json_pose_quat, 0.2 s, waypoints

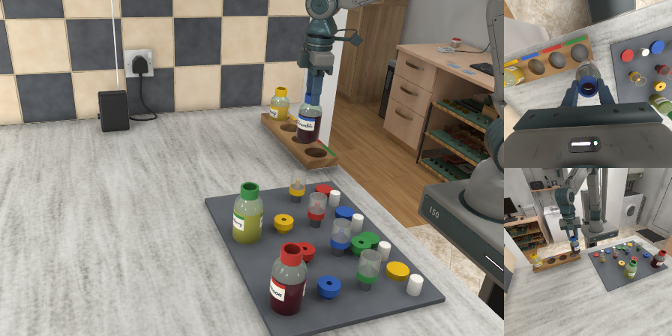R 421 -297 202, 0 0 -100, 18 98 0, 35. Camera 961 712 603, -32 -82 -47, -94 33 6
{"arm": {"position": [0.421, -0.297, 0.202], "rotation": [0.001, -0.092, -0.996, 0.001], "gripper": 0.035}}

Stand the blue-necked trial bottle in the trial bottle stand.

{"arm": {"position": [0.412, -0.342, 0.196], "rotation": [0.001, -0.179, -0.984, 0.005], "gripper": 0.024}}
